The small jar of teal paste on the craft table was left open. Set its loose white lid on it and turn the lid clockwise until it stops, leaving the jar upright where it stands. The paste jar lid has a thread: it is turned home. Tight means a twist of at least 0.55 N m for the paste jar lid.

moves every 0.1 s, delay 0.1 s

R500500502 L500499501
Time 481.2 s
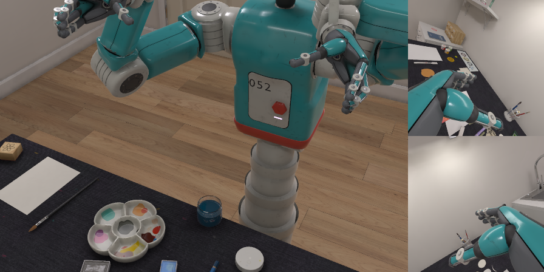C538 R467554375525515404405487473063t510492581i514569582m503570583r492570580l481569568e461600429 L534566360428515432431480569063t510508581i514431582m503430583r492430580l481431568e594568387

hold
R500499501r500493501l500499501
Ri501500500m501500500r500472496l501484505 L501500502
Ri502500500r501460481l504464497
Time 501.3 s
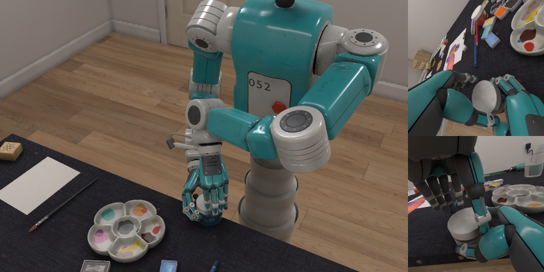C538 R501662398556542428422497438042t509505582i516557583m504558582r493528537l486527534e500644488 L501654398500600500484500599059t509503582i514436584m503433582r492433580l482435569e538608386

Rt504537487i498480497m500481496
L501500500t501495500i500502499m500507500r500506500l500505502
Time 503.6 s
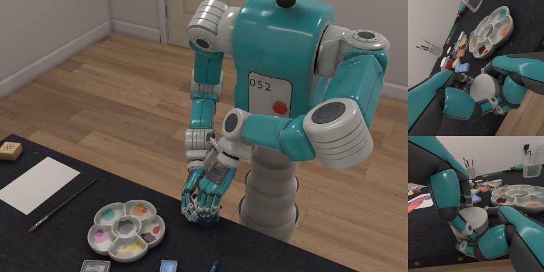C538 R501662398554543428421496439041t512508582i515559583m503559582r493528537l486527534e500644488 L502657398500600500568500573038t527489580i508439583m498444582r491447580l482443572e549598378

Rt499534488 L499503502500521500500
L499503502500521500500
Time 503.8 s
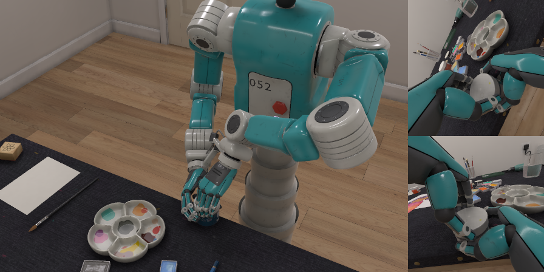C538 R501662398554543427421496439041t512508582i515559582m503560582r493528537l486527534e501644488 L502657398500600500577501564037t530488580i508438583m498444582r491447580l482443572e551597377

L499504503500514500500
hold
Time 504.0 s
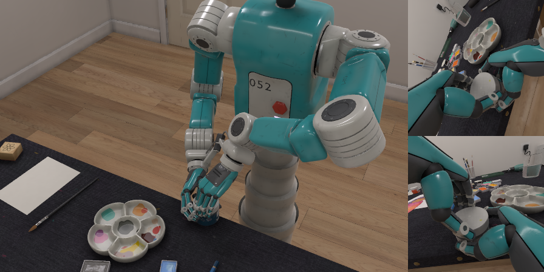C538 R501662398554543427421496439041t512508582i515559582m503560582r493528536l486527534e501644488 L502657397499600500583501556035t533486579i507438583m498444582r491447580l482443572e552596376

hold
Rt497533488m500478495 L498502504501495499500t488473491i504517500m503508499r501498500
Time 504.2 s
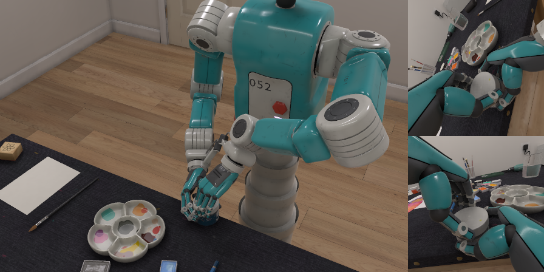C538 R501662398554543427421496439041t512508582i515559582m503560582r493528536l486527534e501644488 L502657397499600499584501554034t534486578i507438583m498445581r491447580l482443572e552596376

L498501504501488499500t495491500i502506501m501503500r500499500
L498501503501488500500t500501500i500499500m500499500l500499500
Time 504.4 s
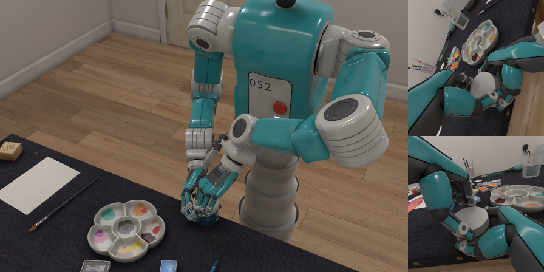C538 R501662398554543427421497439041t512508582i515559582m503560582r493528536l486527534e501644488 L502656398500600500580500560035t534486578i507438583m498445581r491448580l482443572e551597377

L499499502500491500500t500503500i499497500m500497500r500496500l500498500
L499495501500492500500t501503499i499495499m499495500r500494500l500497499
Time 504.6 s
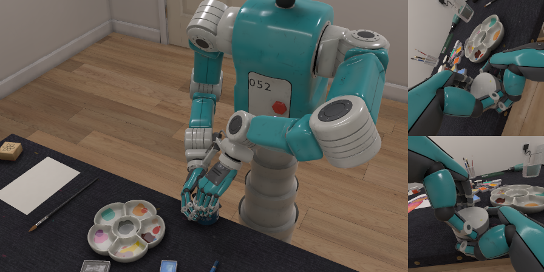C538 R501662399555542428421497438041t510507582i516557583m504559582r493529537l486527534e500644488 L502656398500600500575500566039t534490579i507438583m498443582r491447580l482443572e550598377

Rt500536487i499481498m500480496 L498490501500489500500t493517501i503494499m501488500r500488500l500491497
L499492501500477500500t485518502i505496500m502492501r501490500l500493497
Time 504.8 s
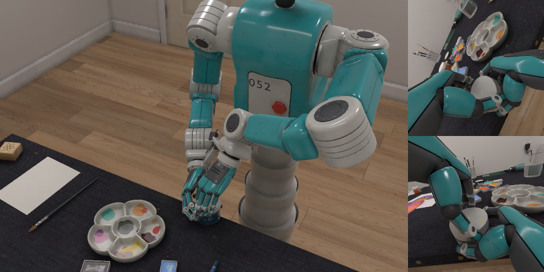C538 R501662398555542428422497438041t509506582i516556583m504558582r493529537l486527534e500644488 L502656398500600500572500570043t534491579i507435582m498441582r490445580l482441572e549598377

L500497501500465500500t481512503i505497500m502496501
L501500500500456500500i504501501m503500501r501496500
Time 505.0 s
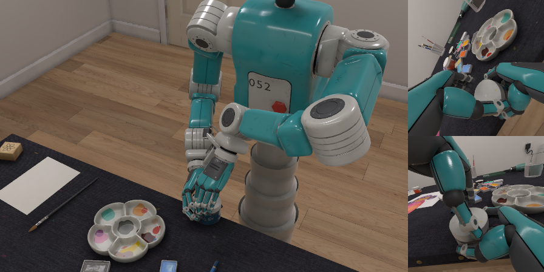C538 R501662398555542428422497438041t508506582i517556583m504558582r493529537l486527534e500644488 L501654398500600500554500584063t524505581i511431582m499433582r491436580l482436570e544599380

L501501501500453501500t491498501i502503501m503501500
L501501501500458501500t494498500
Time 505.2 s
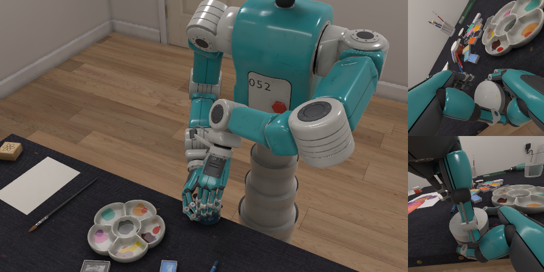C538 R501662398555542428422497438041t508506582i517556583m505558582r493529537l486527534e500644488 L501654398500600500523500597063t515506582i513432583m501433583r491434580l482435570e540603383

L501501501500467500500t497498500m501500500
Rt502537487i498482497 L501501501500481500500e496512506
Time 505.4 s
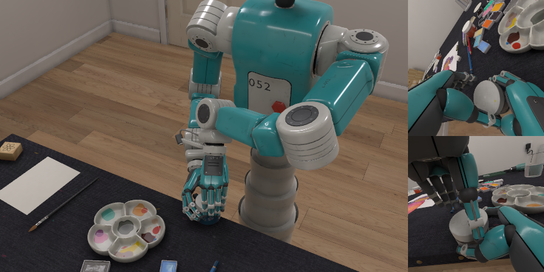C538 R501662398556542428422497438041t508506582i517556583m505558582r493529537l486527534e500644488 L501654398500600500494500600060t508504582i513434583m502434582r492433580l482435570e538606385

hold
Lt502502500
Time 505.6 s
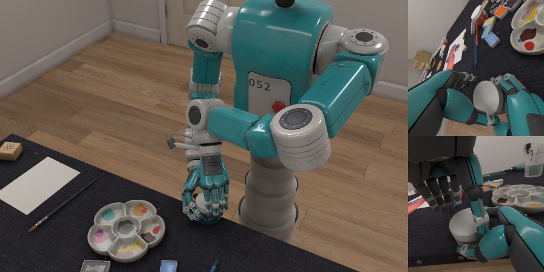C538 R501662398556542428422497438041t508506582i517556583m505558582r493529537l486527534e500644488 L501654398500600500483500599059t508502582i513434583m502433583r492433580l482435570e538608386

L501499500t502503500
Rt503537487 L501500500t502495500i500505500m500506500r500506500l500505502
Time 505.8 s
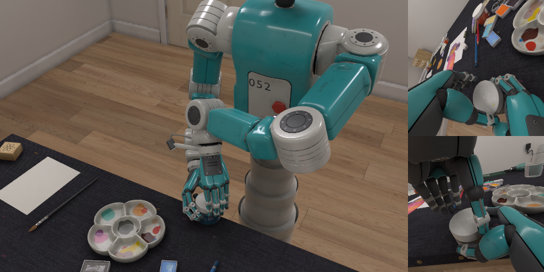C538 R501662398556542428422497438041t508506582i517556583m505558582r493529537l486527534e500644488 L501654398500600500483500599059t509503582i513434583m502433583r492433580l482435570e538608386

L502503502t501490500i500511500m500512500r500512500l500511502
L503506504i500510500m500512500r500512500l500512502e501508502
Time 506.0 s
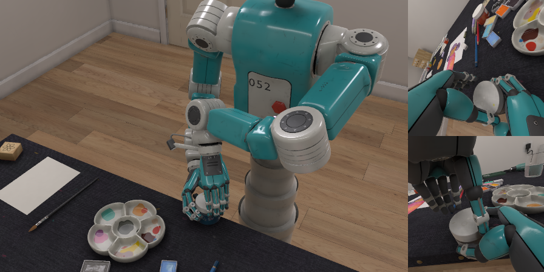C538 R501662398556542428422497438041t509506582i517556583m505558582r493529537l486527534e500644488 L501655398500600500483500599054t510501583i513437583m502436583r492436580l482438571e538608386

Lt500504500i500509500m500512500r500512500l500512500
Lt500494500i500503500m500502500r500502500l500499500
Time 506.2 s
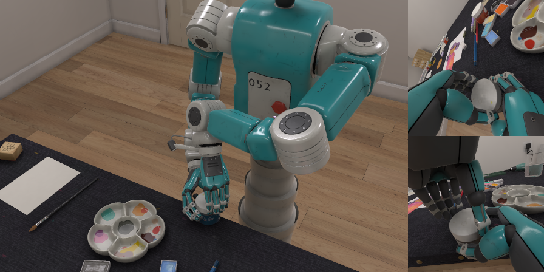C538 R501662398555542428422497438041t509506582i517556583m505558582r493529537l486527534e500644488 L501656399500600500483500599047t510498582i514441583m502442583r492443580l482445572e538609386

Rt504537487 Lt501475497i500511500m500505499
L501502502500501500500t503459489i500519498m501510498
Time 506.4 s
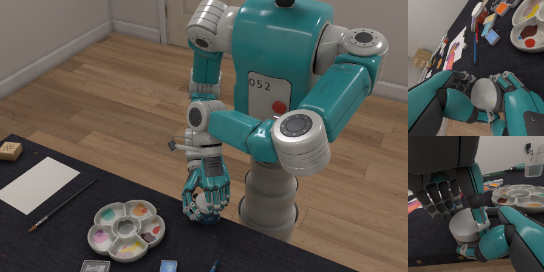C538 R501662398555542428422497438041t509506582i517556583m505558582r493529537l486527534e500644488 L502656399500600500483500599047t510499583i514442583m502443583r492447580l482448572e538610386

L501504501500505500500t503458486i499524496m501514497
L501505500500511500500t503461486i499526495m501516497r500501500e505503497
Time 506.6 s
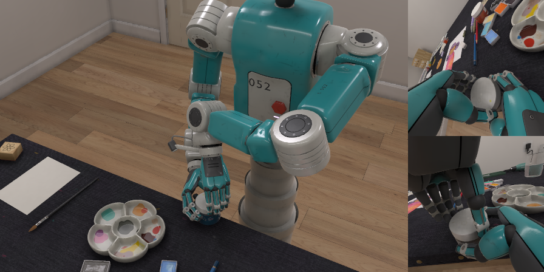C538 R501662398555542428422497438041t510506582i517556583m504558582r493529537l486527534e500644488 L502656399500600500484500599045t510496583i514441583m502442583r492446580l482445572e538610386

L501505500500524500500l500501500e509499493
L501504501500536500500e513491488
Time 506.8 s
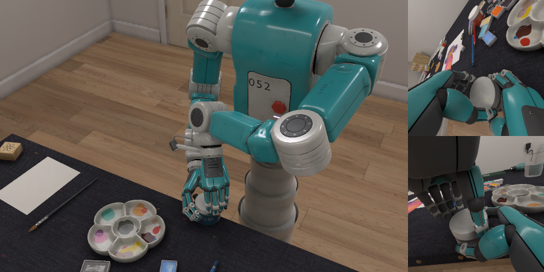C538 R501662398555542428422497438041t510506582i516557583m504558582r493528537l486527534e500645488 L501656399500600500495500600044t512495583i513440583m502442583r491446580l482445572e540609384

L500504501500545500500t499462487i501527495e516484486
Rt501535487i498479497 L499504501500550499500t494463487i502528495e520483485
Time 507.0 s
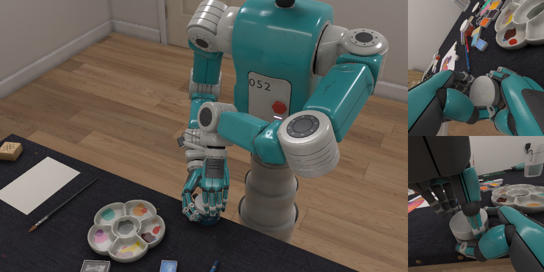C538 R501662398555543428422497438041t511507582i516558583m504559583r493528536l486527534e500644488 L502657399500600499523501597043t519493582i510439582m500442582r491447580l482446572e543606381

L499503502500546499500t488464487i504529495m504515497
L499503503500536500500t483464487i505530495m504515497
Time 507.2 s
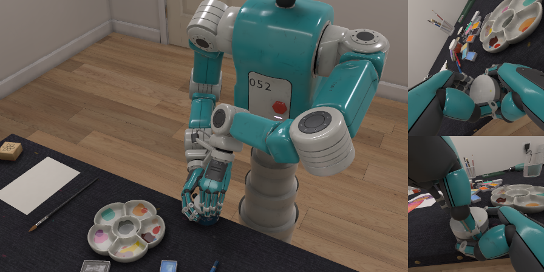C538 R501662398554543428421497439041t512507582i515558583m504559583r493528536l486527534e500644488 L502657399500600500555500584040t525491581i509440582m499443582r491447580l482446572e547602379

L500503503500522500500t482465487r501504499
Li505530494m505516496
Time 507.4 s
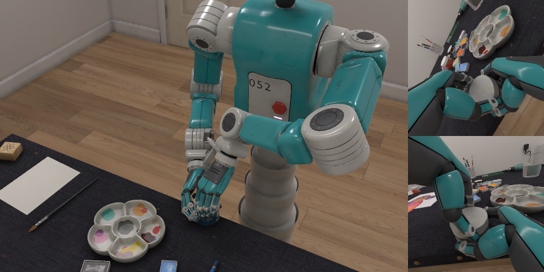C538 R501662398554543427421497439041t513507582i515558583m504559583r493528536l486527534e501644488 L501657398500600500571501571039t526490581i509440582m498443582r491447580l482446572e549601377

L500502503501505500500
Rt498534487i500478496 Lm506516496r501501500
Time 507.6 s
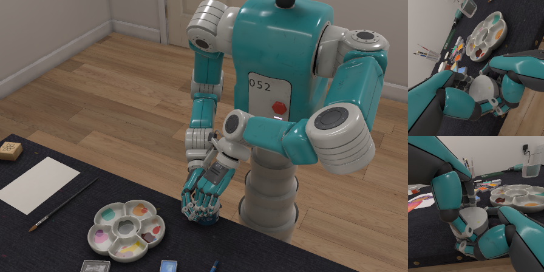C538 R501662399554543427421496439041t513507582i515558583m504559583r493528535l486527534e501644488 L501657398500600499573501569039t527490581i510440582m498444582r491448580l482446572e550601377

R503499499
Rt497527492i500483498m500484497r500500501 L501502504500502500500t486470491i503525496m504513497
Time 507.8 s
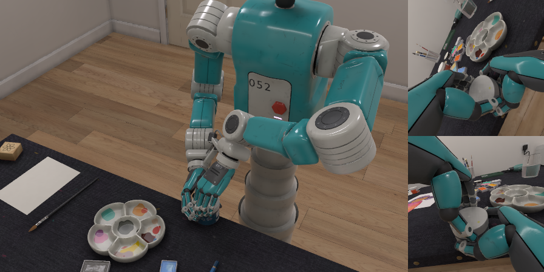C538 R501662399553543427420496440041t513507582i515558583m504559583r493528535l486527534e501644488 L501657398500600500573500569039t527491581i511440582m499444582r491448580l482446572e550600377

Rt498510499i499494500m500494499 L501502504500496500500t496489499i502508500m502504499r500501500
Rt500499500i499501500m500501500r500500501 L500501503500489500500t500501500i500499500m499499500r500499500l500499500
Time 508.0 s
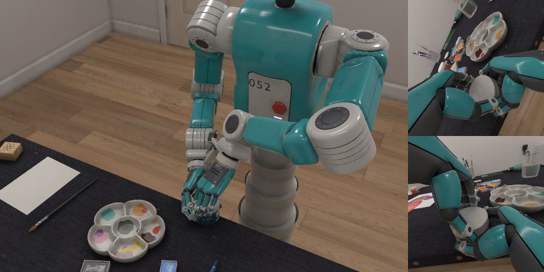C538 R501662399553543427420496440041t513507582i516558583m504558583r493528535l486527534e501644488 L501657399500600500571501570039t528490581i511440582m499444582r491448580l482446572e549601378

Rt500497499i499504500m500504500r499500500 L500500503500488500500t499503500i500497500m499497500r500497500l500498500
Rt500496499i499505500m500505500r500500499 L500499502500490500500t499505500i500495500m499495500r500495500l500496500
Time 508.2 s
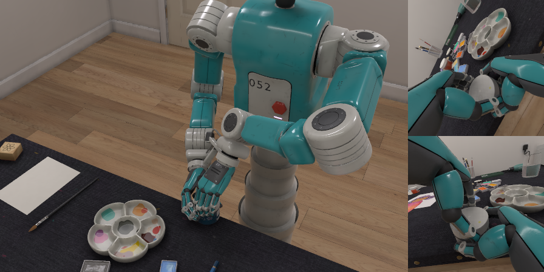C538 R501662399554543428421497439045t513505582i515559583m504560582r493528536l486527534e501644488 L501657399500600500564501577042t528492581i511438582m498442582r491447580l482445572e547602378

R501498500t499482497i500510499m500511500r500499501l500500502 L500495501501493500500t495520498i502492499m501487500r500484500l500489497
R499497503t498482497m500508500r500499505 L501490501t489522498m503486500r501480499l500490496
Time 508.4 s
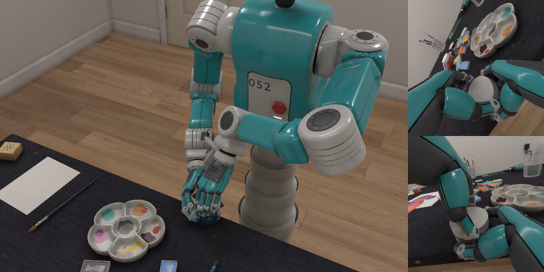C538 R501662398555542428422497438050t513502582i514563583m504563583r493528535l486527534e500644488 L501656399500600500558500581047t526494581i511435582m498439582r491444580l482442572e547602379

R496494508t497485496i501505500r500499504l500499502 L502486501500499501500t487521496i502497500m502492500r501486499l500492496
R491490512t498494497r500500505l501498503 L504483500499500502500t487516494i502500500m503500500r501496499l500495497
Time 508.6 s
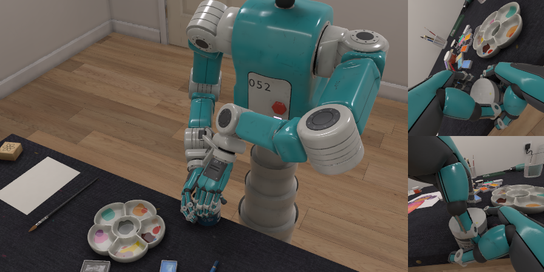C538 R501662399555542428422497438063t512490580i515568582m504569583r493527537l485527535e500644489 L501655399500600500557500582061t523502582i512431582m499430582r491433581l482436570e547602379

R487487518t499503501 L507478496497500505500t492499500r500502500
R485484522t500507503l501500503 L511476493496500508500t497493503
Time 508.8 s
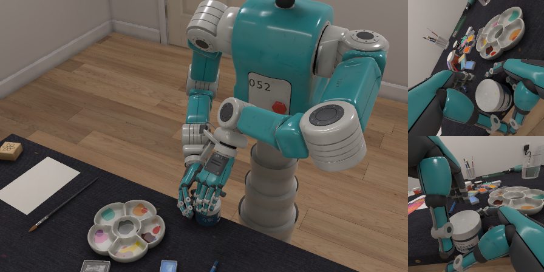C538 R498659402555542428422497438063t510485578i515570582m504570583r493527541l486526537e496641493 L502650399498600499557502582063t512516577i513431582m501429582r492428580l482434569e549598377

R485481522r500500501l500500501e479480520 L515479488496500509500
R486479520r500500501l500500501 L518484484496500509500l499498499
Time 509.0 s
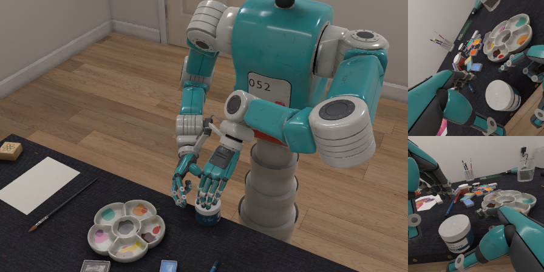C538 R495656406555542428422497438063t510488579i515569582m504570583r493527542l486525538e494639495 L504646397493600497556507582063t510512579i514431582m502430582r491429580l482433569e551597377

R488481517r500500501 L518489486497500508500t500498501
R491485513r500500501 L517493491498500506500
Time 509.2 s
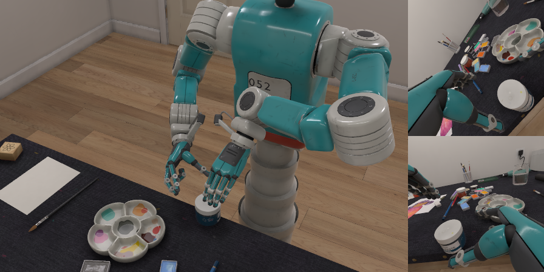C538 R491651411555542428422497438063t510491581i515569582m504570583r493527543l486526539e488632501 L508642393485599493556514582063t510508581i514431582m502430582r491429580l482433568e560594374

R496492507 L510496496
L504498500499500501500
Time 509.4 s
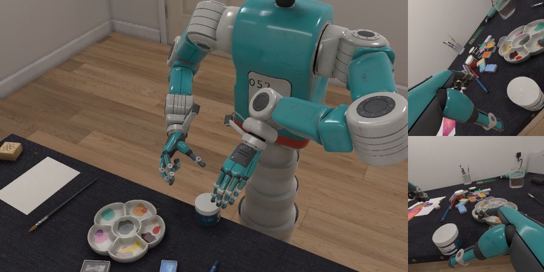C538 R490649413555542428422497438063t510492581i515569582m504570583r493527543l486525539e487631503 L510641391481598493555517582063t510508581i514431582m502430582r491429580l482432568e563594374

hold
L501500501
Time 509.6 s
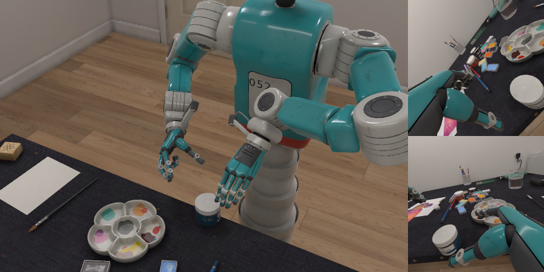C538 R490648413555542428422497438063t510492581i515569582m504570583r493527543l486525539e487630503 L511640391481598492555518582063t510508581i514431582m502430582r491429580l481432568e564594374

hold
hold
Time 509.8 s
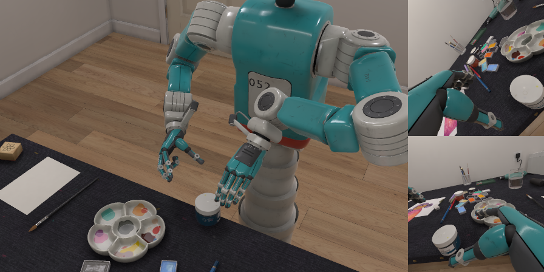C538 R489648413555542428422497438063t510492581i515569582m504570583r493527543l486525539e487630503 L511641391481598492555518582063t510508581i514431582m502430582r491429580l481432568e564594374

hold
hold
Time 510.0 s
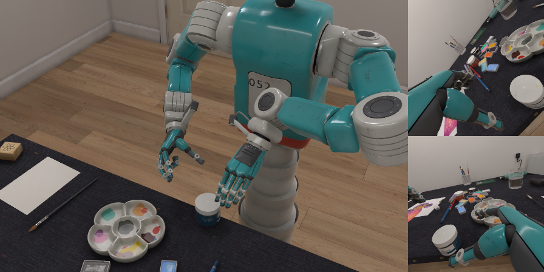C538 R490648413555542428422497438063t510492581i515569582m504570583r493527543l486525539e487630503 L511641391481598492555518582063t510508581i514431582m502430582r491429580l481432568e564594374

hold
hold
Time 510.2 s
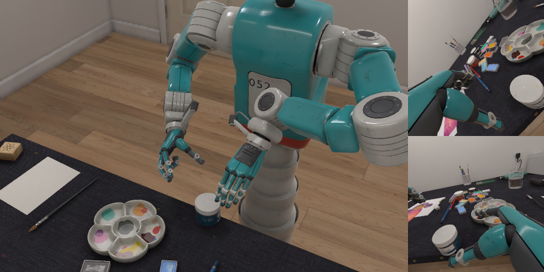C538 R490648413555542428422497438063t510492581i515569582m504570583r493527543l486525539e487630503 L511641391481598492555518582063t510508581i514431582m502430582r491429580l481432568e564594374

hold
hold
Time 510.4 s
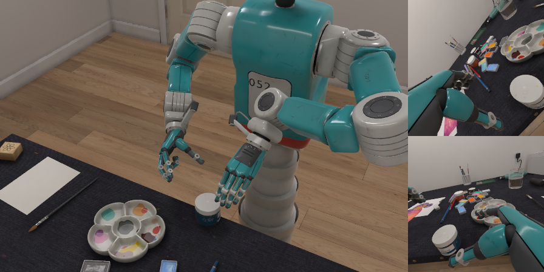C538 R490648413555542428422497438063t510492581i515569582m504570583r493527543l486525539e487630503 L511641391481598492555518582063t510508581i514431582m502430582r491429580l481432568e564594374

hold
hold
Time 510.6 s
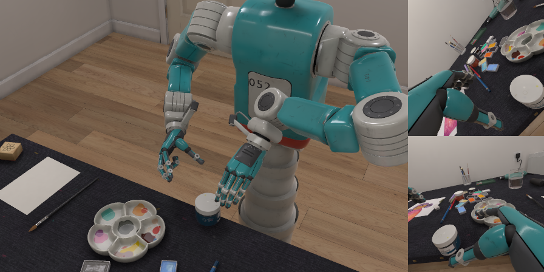C538 R490648413555542428422497438063t510492581i515569582m504570583r493527543l486525539e487630503 L511641391481598492555518582063t510508581i514431582m502430582r491429580l481432568e564594374

hold
hold
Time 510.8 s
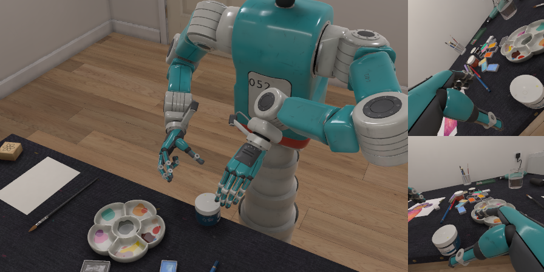C538 R490648413555542428422497438063t510492581i515569582m504570583r493527543l486525539e487630503 L511641391481598492555518582063t510508581i514431582m502430582r491429580l481432568e564594374

hold
hold
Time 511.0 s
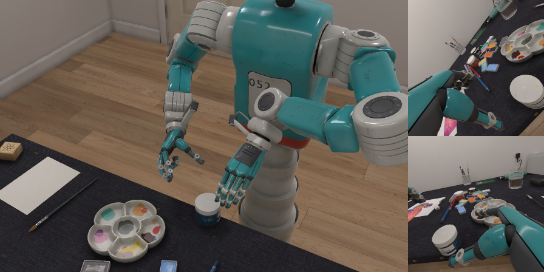C538 R490648413555542428422497438063t510492581i515569582m504570583r493527543l486525539e487630503 L511641391481598492555518582063t510508581i514431582m502430582r491429580l481432568e564594374

done
